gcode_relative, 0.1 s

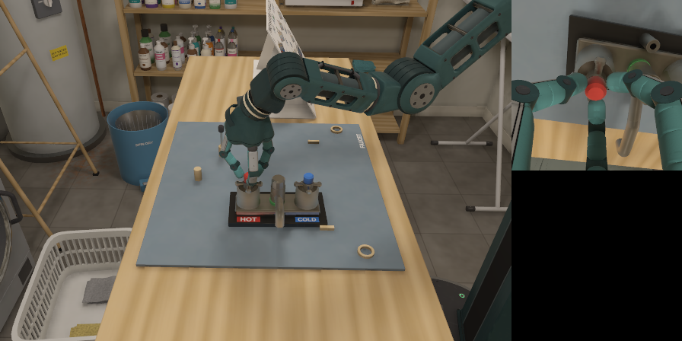R 583 274 109, 0 0 -100, -99 10 0, 21, tips 0 -20 151, 17 10 152, -15 9 151. Base. Camera 389 1001 680, 19 -78 -60, -97 -25 1

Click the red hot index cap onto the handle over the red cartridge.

G91 G1 X0.1 Y0.0 Z12.1 A0.0 B0.0 C0.0 S21.0
